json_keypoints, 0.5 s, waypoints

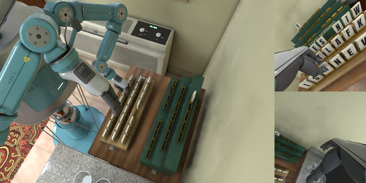R 466 38 636, 0 0 -100, 100 0 0, 96, tips 15 -12 123, 21 106 124, 4 106 125. L 294 288 68, 11 4 -99, -94 -32 -12, 0, tips 16 -39 124, 17 -57 125, 6 -44 70. Base. Camera 699 -92 1148, -28 35 -89, 80 60 -2
{"right": {"points": [466.5, 37.8, 755.9, 408.5, 37.9, 635.9, 524.5, 37.8, 635.9], "thumb": [15.0, -12.0, 123.1], "index": [21.2, 105.6, 124.3], "middle": [4.0, 106.3, 125.3]}, "left": {"points": [280.1, 283.9, 187.0, 284.4, 285.2, 66.6, 303.2, 291.7, 69.0], "thumb": [15.6, -38.9, 123.7], "index": [16.7, -57.2, 125.1], "middle": [6.4, -43.6, 70.0]}, "base": [0.0, 0.0, 0.000]}

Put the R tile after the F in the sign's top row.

{"right": {"points": [466.4, 37.8, 756.0, 408.4, 37.9, 636.0, 524.4, 37.8, 636.0]}, "left": {"points": [318.0, 291.1, 278.8, 322.9, 292.5, 158.5, 341.6, 299.1, 161.0], "thumb": [16.3, -47.6, 120.7], "index": [17.8, -48.9, 122.3], "middle": [6.4, -43.7, 65.1]}, "base": [-0.4, -0.3, 0.000]}
